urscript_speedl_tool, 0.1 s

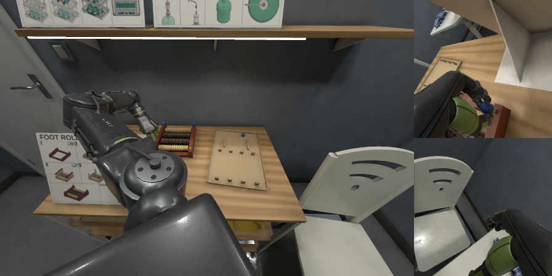R 472 219 -48, 0 100 0, 88 0 47, 96, tips 15 -12 123, 21 106 124, 4 106 125, -13 107 122, -28 104 102. L -291 494 516, 0 100 0, -70 0 72, 14, tips 15 -31 124, 24 -61 126, 6 -59 125, -10 -42 56, -22 -41 51. Base. Head 62 42. Camera 601, 0 67 74, 100 0 0

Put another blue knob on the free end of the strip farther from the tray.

speedl(in_tool([0.000, 0.000, 0.000, 0.00, 0.00, 0.00]), a=5) # right
rq_move(0) # right
set_thumb([0.000, 0.000, 0.000]) # right
set_index([0.000, 0.000, 0.000]) # right
set_middle([0.000, 0.000, 0.000]) # right
set_ring([0.000, 0.000, 0.000]) # right
set_little([0.000, 0.000, 0.000]) # right
speedl(in_tool([-0.003, -0.005, 0.002, 0.00, 0.00, 0.00]), a=5) # left
rq_move(255) # left
set_thumb([0.000, 0.000, 0.000]) # left
set_index([-0.006, 0.012, -0.008]) # left
set_middle([0.000, 0.000, 0.000]) # left
set_ring([0.000, 0.000, 0.000]) # left
set_little([0.000, 0.000, 0.000]) # left
set_base([0.000, 0.000, 0.00])
set_head([0.00, 0.00])
